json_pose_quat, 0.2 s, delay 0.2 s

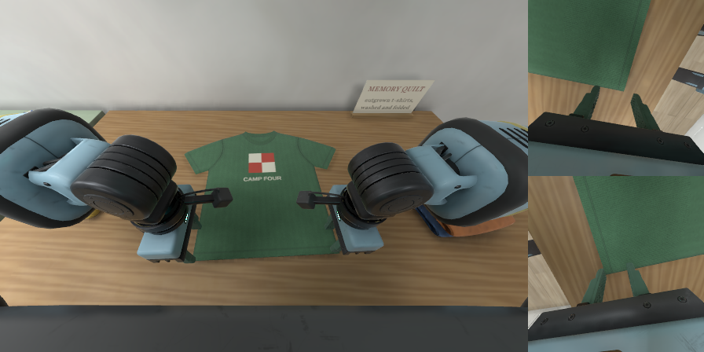R 347 -152 841, 1 0 -100, 100 5 1, 38. L 329 145 866, 0 1 -100, -100 -4 0, 56. Base. Head 0 52. Camera 213 0 1226, 62 0 -79, 0 -100 0
{"right": {"position": [0.347, -0.152, 0.841], "rotation": [0.003, 0.691, 0.723, 0.002], "gripper": 0.038}, "left": {"position": [0.329, 0.145, 0.866], "rotation": [0.000, -0.722, 0.692, 0.004], "gripper": 0.056}, "base": [0.000, 0.000, 0.000], "head": [0.001, 0.906]}

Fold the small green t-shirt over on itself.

{"right": {"position": [0.348, -0.152, 0.823], "rotation": [0.000, 0.691, 0.723, -0.001]}, "left": {"position": [0.330, 0.145, 0.828], "rotation": [0.000, -0.721, 0.692, 0.000], "gripper": 0.036}, "head": [0.004, 0.906]}
